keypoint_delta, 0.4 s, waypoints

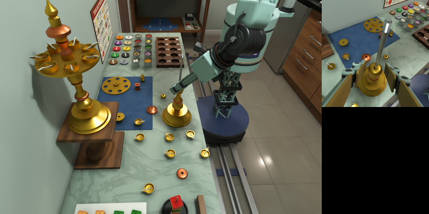R 87 529 670, -46 80 39, 65 0 76, 58. Camera 726, 1 70 71, 100 -1 0

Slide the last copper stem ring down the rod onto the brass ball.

R531495479499500490491500496
